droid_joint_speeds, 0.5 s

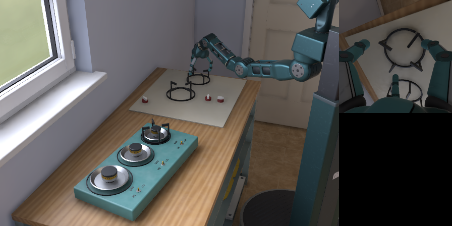R joints -7 66 48 -15 -60 -163, 784 51 86, 27 -4 -96, -95 15 -27, 124, tips 0 -71 152, 61 35 153, -61 35 153. Torso joints 448. Base. Camera -952 1338 1004, 74 -46 -49, -54 -84 -1

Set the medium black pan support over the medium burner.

[0.01, 0.03, -0.33, -0.05, 0.30, 0.09, 0.16, 0.000, 0.000, 0.000, 0.000, 0.000, 0.000, 0.000, 0.000, 0.000, 0.000, 0.000, 0.000, 0.000]
